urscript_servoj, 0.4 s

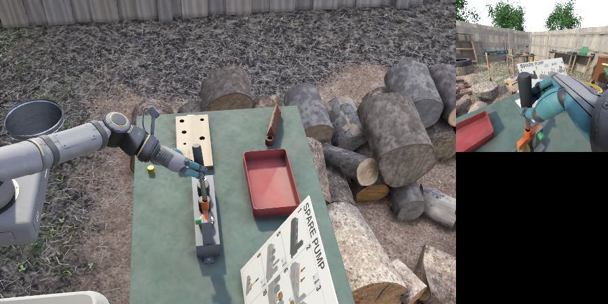R joints 72 61 86 121 46 -61 -33, 583 -61 260, 67 24 -70, 48 -86 17, 16, tips 13 22 104, 19 51 106, 6 51 105. Torso joints 579. Base. Camera 568 -1003 1194, 6 73 -68, 100 -10 -1
servoj([1.2623, 1.0608, 1.5042, 2.1157, 0.8030, -1.0623, -0.5727])
rq_move(205)
set_thumb([0.013, 0.022, 0.104])
set_index([0.019, 0.051, 0.106])
set_middle([0.006, 0.051, 0.105])
set_torso([0.579])
set_base([0.000, 0.000, 0.0000])

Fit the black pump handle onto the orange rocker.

servoj([1.2584, 1.0654, 1.4931, 2.1199, 0.7889, -1.0641, -0.5615])
rq_move(252)
set_thumb([0.014, 0.039, 0.100])
set_index([0.018, 0.043, 0.103])
set_middle([0.005, 0.043, 0.102])
